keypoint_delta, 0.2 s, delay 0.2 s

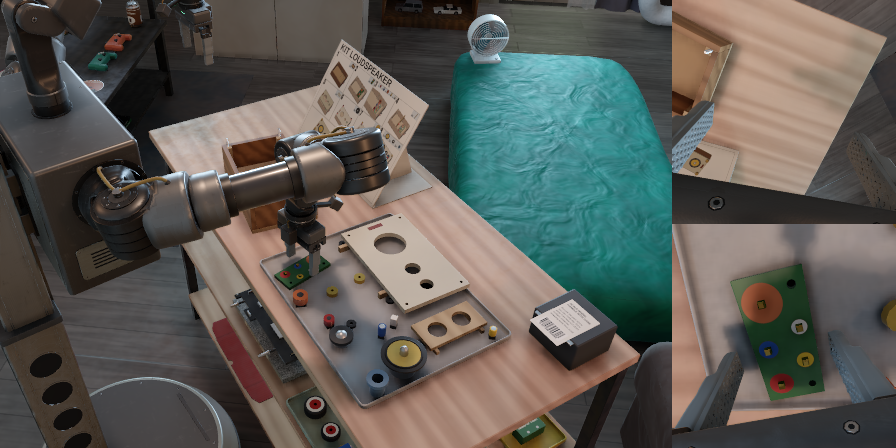R -69 1053 1139, 0 100 0, 66 0 -75, 71. L -346 789 1635, 0 100 0, -58 0 81, 110. Base. Camera 1892, 0 64 77, 100 -1 0

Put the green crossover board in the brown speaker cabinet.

R500518500 L500500500
